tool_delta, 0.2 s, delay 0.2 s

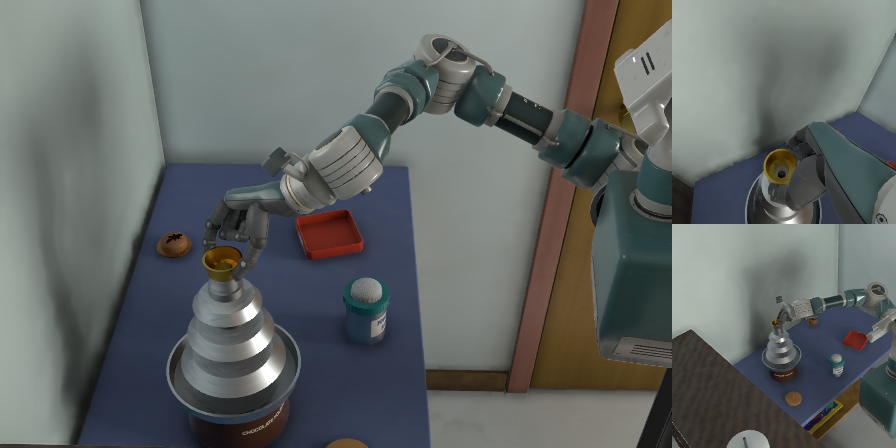R -150 723 821, -42 81 -42, -70 1 71, 29, tips 15 17 124, 15 77 125, 7 45 63, -10 43 56, -22 42 51. Base. Camera 1051, 0 63 78, 100 0 0

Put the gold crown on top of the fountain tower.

R500500498500500500504t500497500i500503500m500500500r500499500l501500500 B500500500
